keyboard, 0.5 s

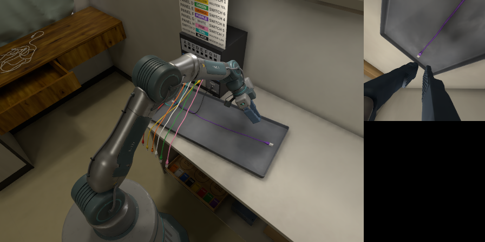R 254 798 655, 51 81 -29, 21 21 96, 16. Base. Camera 1681, -7 77 64, 100 9 0

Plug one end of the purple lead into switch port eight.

> d44 f40 s39 i2 e12 l16
